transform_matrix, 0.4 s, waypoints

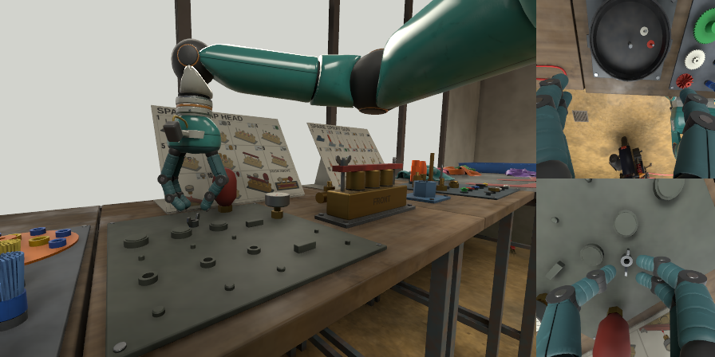R 567 -172 44, 2 3 -100, 61 79 3, 23, tips 0 -20 145, 12 20 146, -12 20 146. L 400 484 192, 0 0 -100, 0 -100 0, 126, tips 0 75 145, 12 -74 147, -12 -74 147. Base. Head -34 6. Camera 162 -52 127, 82 -56 -10, -57 -82 0
right matrix: -0.789 0.615 0.019 0.567 0.615 0.788 0.026 -0.172 0.000 0.032 -0.999 0.044; gripper: 0.023; thumb: 0.000 -0.020 0.145; index: 0.012 0.020 0.146; middle: -0.012 0.020 0.146
left matrix: 1.000 0.001 -0.001 0.400 0.001 -1.000 0.001 0.484 -0.001 -0.001 -1.000 0.192; gripper: 0.126; thumb: 0.000 0.075 0.145; index: 0.012 -0.074 0.147; middle: -0.012 -0.074 0.147
base: 0.000 0.000 0.000
head: -0.601 0.101

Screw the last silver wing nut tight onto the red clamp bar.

right matrix: -0.794 0.608 0.023 0.567 0.608 0.793 0.033 -0.172 0.002 0.040 -0.999 0.020; gripper: 0.020; thumb: 0.000 -0.018 0.145; index: 0.012 0.019 0.145; middle: -0.012 0.017 0.145
left matrix: 1.000 0.001 0.000 0.401 0.001 -1.000 0.000 0.484 0.000 0.000 -1.000 0.192
base: 0.000 -0.001 0.000
